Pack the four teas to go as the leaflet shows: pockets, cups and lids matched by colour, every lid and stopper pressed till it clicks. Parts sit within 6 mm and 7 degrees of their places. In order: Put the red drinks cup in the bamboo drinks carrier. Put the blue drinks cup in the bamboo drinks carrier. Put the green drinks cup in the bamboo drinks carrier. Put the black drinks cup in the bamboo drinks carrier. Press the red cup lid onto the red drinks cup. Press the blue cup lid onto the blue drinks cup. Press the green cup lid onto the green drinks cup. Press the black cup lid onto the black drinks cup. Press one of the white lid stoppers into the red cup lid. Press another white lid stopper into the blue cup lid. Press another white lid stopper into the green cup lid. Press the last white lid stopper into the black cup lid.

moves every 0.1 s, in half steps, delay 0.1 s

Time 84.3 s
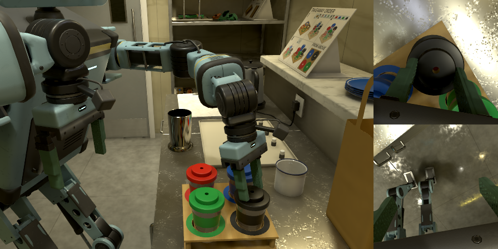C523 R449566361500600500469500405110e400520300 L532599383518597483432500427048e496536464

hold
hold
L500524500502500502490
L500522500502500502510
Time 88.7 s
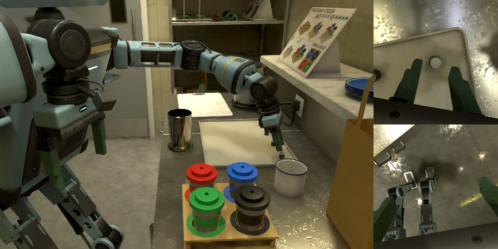C523 R449566361500600500469500405110e400521300 L577620472531594486460500408036e500546523

L502518500
hold
hold
L500500500
L500500500500498500472
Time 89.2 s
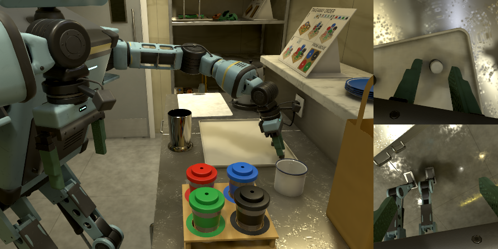C523 R449566361500600500469500405110e400521300 L577622472531594486460500408036e500547522

hold
hold
L500500500
hold
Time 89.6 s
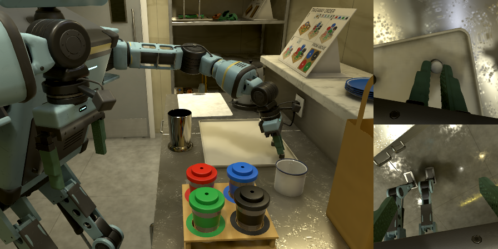C523 R449566361500600500469500405110e400521300 L577622472531594487461500408014e500547522

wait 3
L500480500
L496458498
L478444483500502500500
L456444466
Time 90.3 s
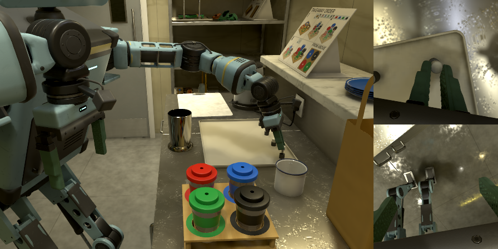C523 R449566361500600500469500405110e400521300 L575614471531594486461500408014e500544525

L436450448500502500500e496462516
L423462436e497466508
L420468434500504502500e500472498
L420470434500504502500
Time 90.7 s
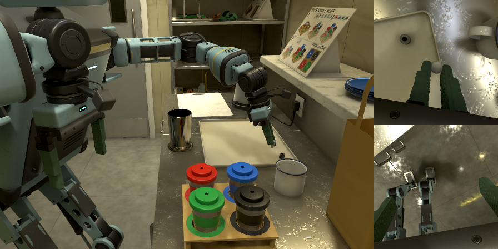C523 R449566361500600500469500405110e400520300 L560605458532594486459500409014e499536527

L417470435
L418468433500502500500
L418468433500504502500
L420470434500504502500e508476465
